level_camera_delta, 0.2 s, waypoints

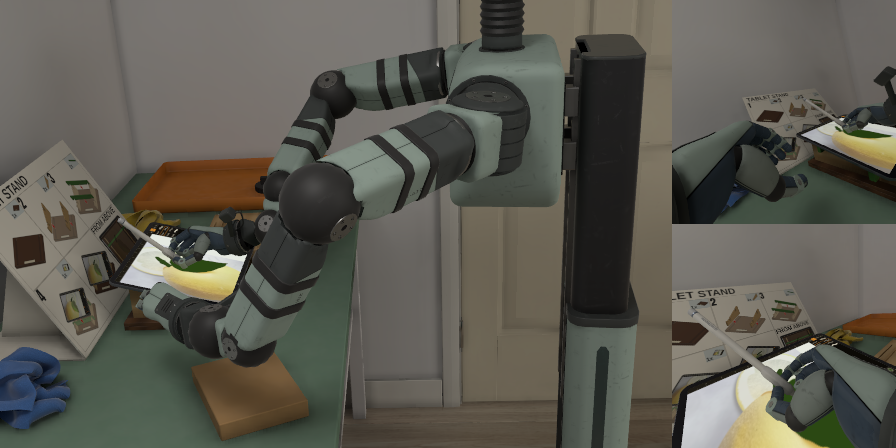R -337 596 1364, -79 46 -40, -51 -14 85, 3, tips 15 28 90, 15 48 91, 5 38 53, -9 36 47. L -285 574 1132, -11 61 79, 82 51 -27, 33, tips 13 -16 104, 18 -61 105, 3 -62 105, -11 -62 102. Base. Camera 688, -2 37 93, 100 6 0

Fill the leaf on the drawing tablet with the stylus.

R502498500500500500497t501507496i501495498m500500500r500500500 L500500500500500500499t500500500 B500500500
